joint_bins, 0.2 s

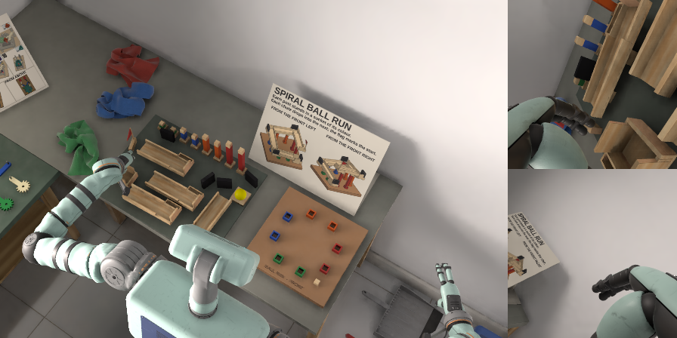R joints 4 63 47 106 126 -78 -7, 457 -462 1043, 49 29 -82, 71 41 57, 81, tips 13 -10 103, 18 89 104, 3 90 105. L joints -19 64 25 115 61 -69 28, 385 561 805, -2 35 -94, -100 -4 1, 74, tips 13 4 104, 18 -82 105, 3 -82 105. Torso joints 175. Base. Camera -203 -299 2501, 42 25 -87, 53 -85 1

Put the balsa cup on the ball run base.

128 128 128 128 128 128 128 255 128 128 128 128 128 128 128 128 128 128 128 128 128 128 128 128 232 128 128 128 128 128 128 128 128 128 128 128 128 128
